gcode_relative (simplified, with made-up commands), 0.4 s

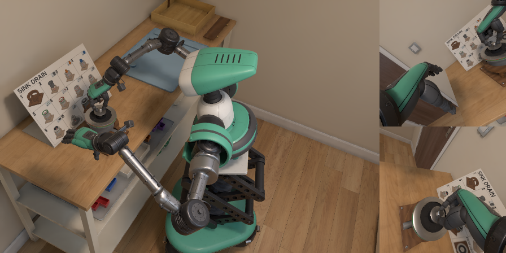R 565 48 188, -1 -1 -100, 87 49 -1, 7, tips 16 30 124, 16 59 125, 7 45 62, -10 42 56, -22 42 51. L 517 328 270, 32 -13 -94, -87 35 -34, 96, tips 15 12 123, 21 -106 124, 4 -106 125, -13 -107 122, -28 -104 102. Base. Camera 118 1066 1235, 4 -69 -72, -98 -15 10

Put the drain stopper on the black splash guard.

T1 G91 G1 X-0.2 Y0.4 Z-9.0 A0.1 B0.2 C0.0 S0.0
T1 M100 (thumb) 1.6 0.1 0.0
T1 M100 (index) -0.5 0.4 1.0
T1 M100 (ring) 0.4 1.1 -0.8
